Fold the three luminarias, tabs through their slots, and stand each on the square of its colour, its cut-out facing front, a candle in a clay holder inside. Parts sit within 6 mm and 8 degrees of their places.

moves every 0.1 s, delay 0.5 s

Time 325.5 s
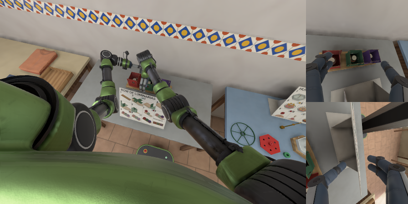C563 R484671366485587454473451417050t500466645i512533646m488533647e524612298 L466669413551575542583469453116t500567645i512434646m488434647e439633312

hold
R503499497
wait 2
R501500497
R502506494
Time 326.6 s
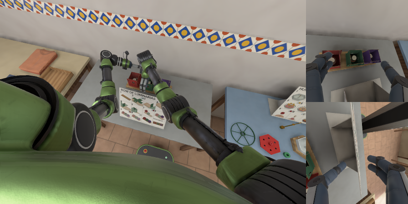C563 R484671365485587454473451417050t500466645i512533646m488533647e524613297 L466669413551575542583469453116t500567645i512434646m488434647e439633312

R497521487
R498518488
R499511492
hold
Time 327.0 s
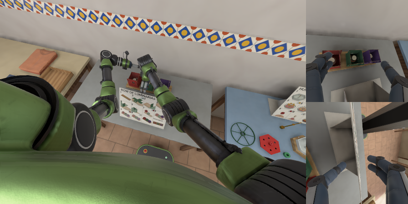C563 R485678361485587454473451417050t500466645i512533646m488533647e525618293 L466669413551575542583469453116t500567645i512434646m488434647e439633312

hold
hold
hold
Rt500505500i500495500m500495500
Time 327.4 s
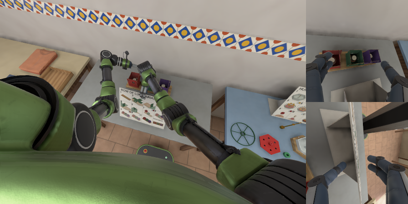C563 R484685357485587454474451417050t500466645i512533646m488533647e525620290 L466669413551575542583469453116t500567645i512434646m488434647e439633312

hold
Rt500505500m500495500
Rt500505500i500495500m500495500
Rt500505500i500495500m500495500
Rt500505500i500495500m500495500
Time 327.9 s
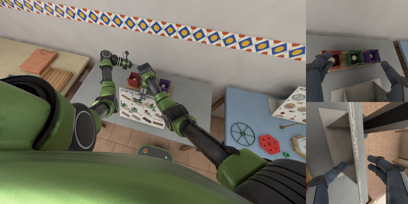C563 R483686357485587454473451417049t500466645i512532646m488533647e525620290 L466669413551575542583469453116t500567645i512434646m488434647e439633312

Rt500505500i500495500m500495500
Rt500505500i500495500m500495500
Rt500505500i500495500m500495500
Rt500505500i500495500m500495500
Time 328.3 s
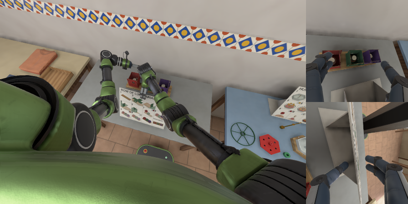C563 R483686357485587454473451417036t500473645i512526646m488526647e525620290 L466669413551575542583469453116t500567645i512434646m488434647e439633312

Rt500505500i500495500m500495500
Rt500505500i500495500m500495500
Rt500505500i500495500m500495500
Rt500505500i500495500m500494500
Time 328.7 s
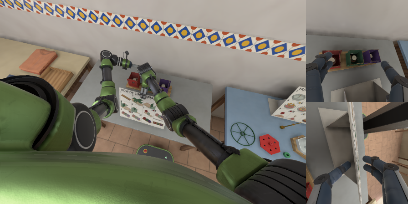C563 R483686357485587454473451417026t500478645i512521646m488521647e525620290 L466669413551575542583469453116t500567645i512434646m488434647e439633312

Rt500505500i500495500m500494500
Rt500505500i500495500m500494500
Rt500505500i500495500m500494500
Rt500499500i500495500m500494500
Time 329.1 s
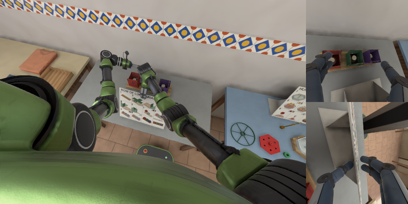C563 R483686357485587454473451417015t500484645i512515646m488516647e525620290 L466669413551575542583469453116t500567645i512434646m488434647e439633312

Rt500499500i500495500
Rt500507497i500496498m500495497
Rt500518491i500489494m500487493
Rt500527484i500482489m500480488
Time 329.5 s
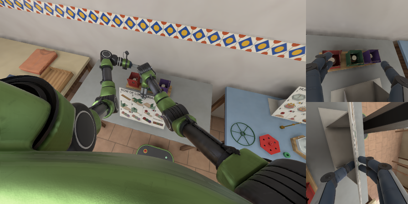C563 R483686357485587454473451417003t500489646i512510647m488509647e525620290 L466669413551575542583469453116t500567645i512434646m488434647e439633312

Rt500527483i500480489m500479488
Rt500526484
hold
hold
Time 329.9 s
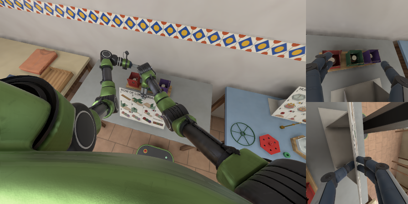C563 R483686357485587454473451417000t500490645i512506646m488506647e525620290 L466669413551575542583469453116t500567645i512434646m488434647e439633312

hold
R499495492
R497491485
R494486476
R492483471
R492481469
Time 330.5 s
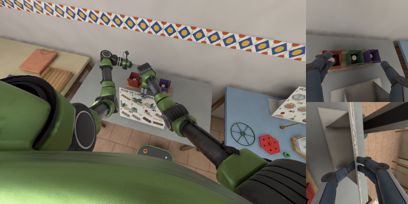C563 R483686357485587454473451417000t500492644i512506646m488506646e525620290 L466669413551575542583469453116t500567645i512434646m488434647e439633312

R492480470
R494477474
R498474479
R509477485
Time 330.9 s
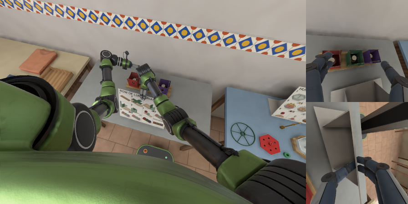C564 R482683351485588454473452417000t500492644i512506646m488506646e526626284 L466669413551575542583469453116t500567645i512434646m488434647e439633312

R521483489
R535491493
R544495495t500524486i500479488
R550498496
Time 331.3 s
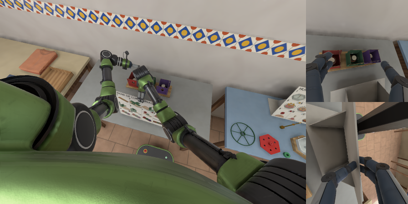C563 R479675342485588454473452416000t500493643i512506646m488506646e526630279 L466669413551575542583469453116t500567645i512434646m488434647e439633312

R551498496
R551499496
R549499496
R547499495
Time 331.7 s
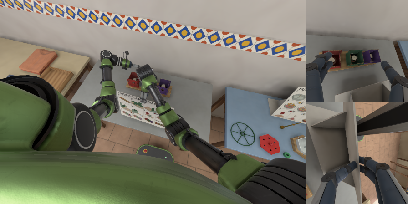C563 R489671340485588454473452417000t500493644i512506646m488506646e531634275 L466669413551575542583469453116t500567645i512434646m488434647e439633312

R543498495
R538498494
R534499494
R532499494
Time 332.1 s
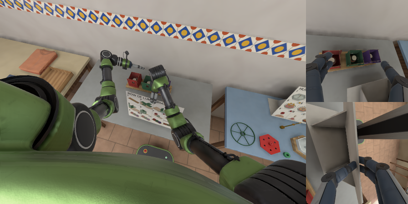C563 R503671339485587454473452417000t500493644i512506646m488506646e537637273 L466669413551575542583469453116t500567645i512434646m488434647e439633312

R531499494
R531499493
R531499493
R531498493
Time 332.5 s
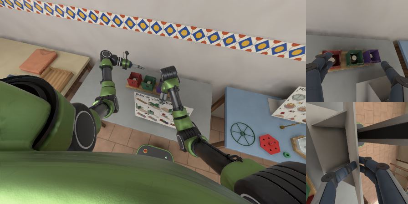C563 R519671337485587454473451417000t500493644i512506646m488506646e544641268 L466669413551575542583469453116t500567645i512434646m488434647e439633312

R531498493
R531499493
R530499493
R530499493
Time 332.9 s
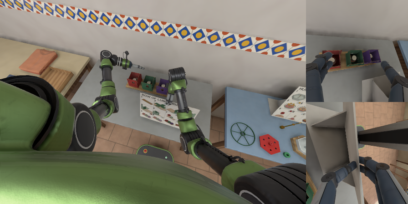C563 R528671336485587454473452417000t500493644i512506646m488506646e547642266 L466669413551575542583469453116t500567645i512434646m488434647e439633312

R530499493
R530499494
R528502495
R523507499
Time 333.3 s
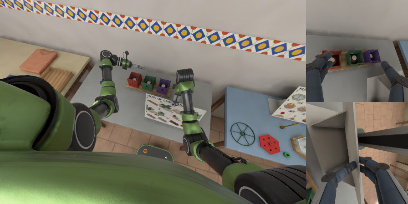C563 R538671334485587454473452417000t500493644i512506646m488506646e551643264 L466669413551575542583469453116t500567645i512434646m488434647e439633312

R516513503
R511517506t500523487i500478487m500478488
R506517508
R505514511
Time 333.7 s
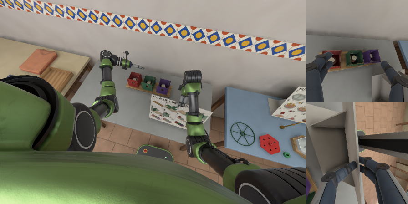C563 R549672332485587454473451417000t500493644i512506646m488506646e555644261 L466669413551575542583469453116t500567645i512434646m488434647e439633312

R506510515
R507508519
R508507522
R508507521
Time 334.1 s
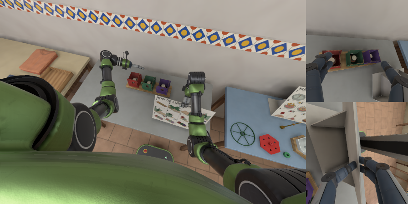C563 R554677334485587453474451417000t500492644i512506646m488506646e556644262 L466669413551575542583469453116t500567645i512434646m488434647e439633312

R507507518
R506507515
R505506513
R505506512
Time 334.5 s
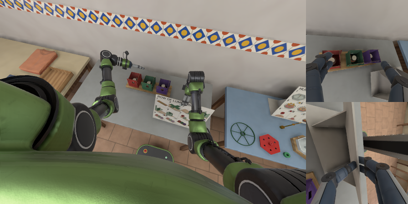C563 R556681340485587453473451417000t500492644i512506646m488506646e557642267 L466669413551575542583469453116t500567645i512434646m488434647e439633312

R505507511
R505507511
R505508511t500518491i500484491m500483491
R505507511t500506497i500494497m500494497
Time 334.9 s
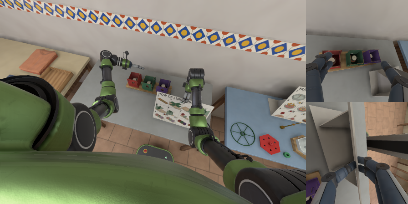C563 R557683346485587453474451417000t500492644i512506646m488506646e557640271 L466669413551575542583469453116t500567645i512434646m488434647e439633312

R504507510t500499500i500501500m500501500
R503505506t500498500i500502500m500502500
Rt500497500i500503500m500503500
Rt500496500i500503500m500503500
